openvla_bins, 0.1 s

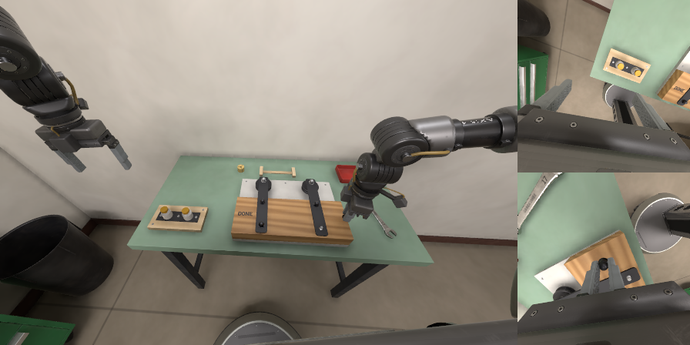R 287 138 561, 1 71 70, -31 67 -68, 16. L -416 -19 461, 0 71 70, 100 -5 5, 110. Base. Camera 1454, 0 -71 -70

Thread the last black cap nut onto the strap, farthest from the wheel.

120 130 126 128 98 99 21 128 128 128 128 128 128 255 128 128 128
